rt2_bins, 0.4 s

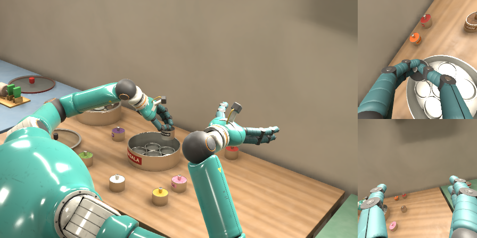R 496 -244 402, 92 40 -7, 37 -90 -22, 126, tips 0 -75 146, 12 74 147, -12 74 147. L 602 298 128, 72 -5 -69, -48 -76 -45, 0, tips 0 9 145, 12 -2 144, -12 -13 148. Base. Camera -294 -1115 935, 50 75 -42, 85 -53 6

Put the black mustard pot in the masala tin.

0 128 128 128 128 128 128 0 128 128 128 128 128 128 128 128 128 127 126 106 128 128 128 255 128 128 128 128 128 128 128 128 128 128 128 128
